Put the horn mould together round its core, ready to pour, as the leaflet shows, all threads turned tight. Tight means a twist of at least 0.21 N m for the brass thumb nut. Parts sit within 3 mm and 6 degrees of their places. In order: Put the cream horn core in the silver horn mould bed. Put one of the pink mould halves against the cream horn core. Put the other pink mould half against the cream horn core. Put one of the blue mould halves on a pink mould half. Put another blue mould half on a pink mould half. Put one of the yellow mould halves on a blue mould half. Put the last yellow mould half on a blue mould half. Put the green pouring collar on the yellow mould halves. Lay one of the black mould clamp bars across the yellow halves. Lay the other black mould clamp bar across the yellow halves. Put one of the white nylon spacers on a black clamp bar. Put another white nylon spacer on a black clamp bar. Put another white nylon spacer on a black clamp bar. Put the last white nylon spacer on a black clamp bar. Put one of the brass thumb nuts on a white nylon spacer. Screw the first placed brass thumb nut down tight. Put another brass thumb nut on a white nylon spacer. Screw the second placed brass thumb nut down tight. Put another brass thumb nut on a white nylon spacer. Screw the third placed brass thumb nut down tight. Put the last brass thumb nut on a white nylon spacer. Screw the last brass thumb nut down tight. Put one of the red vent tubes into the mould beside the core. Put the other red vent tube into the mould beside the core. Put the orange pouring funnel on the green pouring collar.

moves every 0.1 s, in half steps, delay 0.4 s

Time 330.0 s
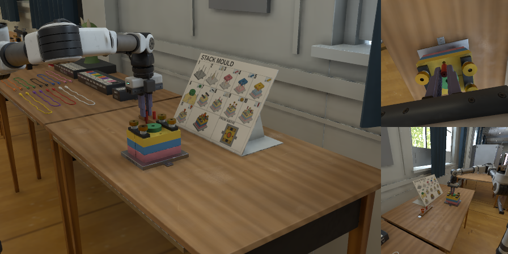C520 R460613588500600501581500558012e424540506

R500512500
R499512502
R500510500
R500506500
hold
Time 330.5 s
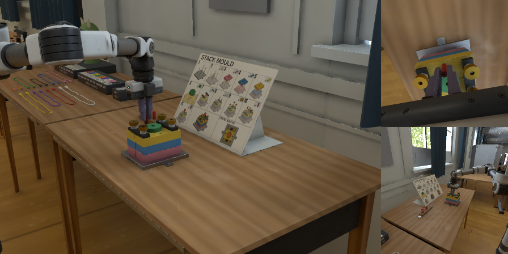C520 R460615588500600501581500558012e424541506

hold
R500502500500500500510
R500502500500500500508
hold
hold
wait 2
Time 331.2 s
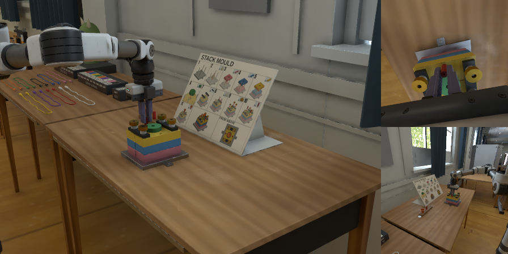C520 R460617588500600501581500558012e424542506

R500492500
R500482500
R500462503
R500440507
R500446530500498500500
R500482566500496500500
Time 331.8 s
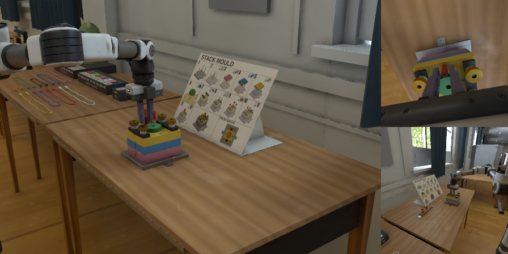C520 R460616588500600501581500558020e424541506

R501514594500492500515
R500524601500490500500
R500522601500490500500e548522582
R499520600500490500500
R499522600500488500500
